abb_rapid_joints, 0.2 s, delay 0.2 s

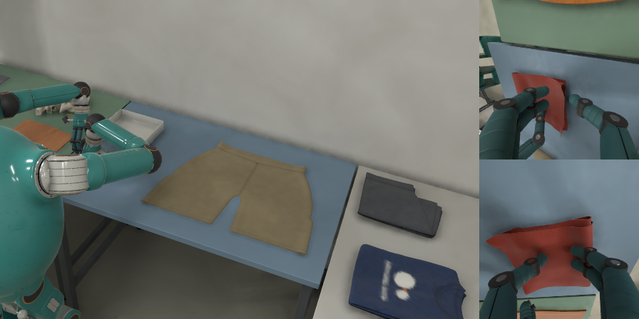R joints 71 33 -66 92 74 -79 -110, 440 -4 824, -2 20 -98, -100 -1 2, 35, tips 0 -27 146, 12 25 146, -12 25 146. L joints 81 21 -59 37 92 -98 -147, 519 77 845, -40 -20 -89, 91 1 -41, 30, tips 0 24 145, 12 -23 147, -12 -23 147. Torso joints 478. Base. Camera -862 -976 2093, 77 22 -60, 34 -94 9
T_ROB_R: MoveAbsJ [71.3,32.7,-65.6,92.4,73.7,-79.0,-109.8], vmax, fine, tool0;
T_ROB_R: g_MoveTo 34.8;
T_ROB_R: Set_thumb [0.0,-26.7,145.6];
T_ROB_R: Set_index [11.5,25.2,146.2];
T_ROB_R: Set_middle [-11.5,25.1,146.5];
T_ROB_L: MoveAbsJ [80.6,21.2,-58.6,37.3,92.4,-98.5,-147.0], vmax, fine, tool0;
T_ROB_L: g_MoveTo 29.8;
T_ROB_L: Set_thumb [0.0,24.0,145.3];
T_ROB_L: Set_index [11.5,-23.0,146.7];
T_ROB_L: Set_middle [-11.5,-22.9,146.8];
Set_torso [477.8];
Set_base [0.0,0.0,0.0];

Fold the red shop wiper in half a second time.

T_ROB_R: MoveAbsJ [71.1,32.5,-65.8,92.0,73.4,-78.7,-110.1], vmax, fine, tool0;
T_ROB_R: Set_thumb [0.0,-27.0,145.4];
T_ROB_R: Set_index [11.5,25.3,147.1];
T_ROB_R: Set_middle [-11.5,25.0,146.4];
T_ROB_L: MoveAbsJ [80.6,21.2,-58.6,37.2,92.4,-98.5,-147.0], vmax, fine, tool0;
T_ROB_L: g_MoveTo 29.7;
T_ROB_L: Set_thumb [0.0,24.3,145.3];
T_ROB_L: Set_index [11.5,-22.6,146.8];
T_ROB_L: Set_middle [-11.5,-22.5,146.9];
Set_base [0.1,0.0,0.0];
